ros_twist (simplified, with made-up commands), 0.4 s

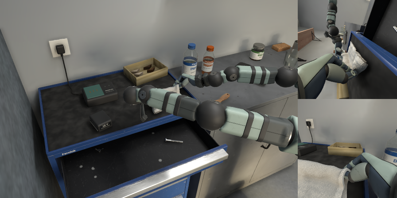R 657 272 152, 26 74 -62, 97 -20 17, 0, tips 12 32 105, 14 43 105, 5 38 53, -8 36 47. L 597 436 166, 50 -20 -84, 4 98 -21, 0, tips 21 -29 104, 14 -42 105, 6 -37 53, -9 -36 47. Camera -87 864 806, 68 -41 -61, -51 -86 0

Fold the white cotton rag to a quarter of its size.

right_twist: {linear: {x: 0.000, y: 0.000, z: 0.000}, angular: {x: 0.00, y: 0.00, z: 0.00}}
right_gripper: {position: 0.000}
right_thumb: {thumb_x: 0.000, thumb_y: 0.000, thumb_z: 0.000}
right_index: {index_x: 0.000, index_y: 0.000, index_z: 0.000}
right_middle: {middle_x: 0.000, middle_y: 0.000, middle_z: 0.000}
right_ring: {ring_x: 0.000, ring_y: 0.000, ring_z: 0.000}
left_twist: {linear: {x: 0.001, y: 0.010, z: -0.027}, angular: {x: 0.28, y: 0.02, z: 0.22}}
left_gripper: {position: 0.012}
left_thumb: {thumb_x: -0.010, thumb_y: 0.110, thumb_z: 0.039}
left_index: {index_x: -0.018, index_y: -0.126, index_z: 0.052}
left_middle: {middle_x: 0.000, middle_y: 0.001, middle_z: 0.017}
left_ring: {ring_x: 0.003, ring_y: 0.005, ring_z: 0.016}
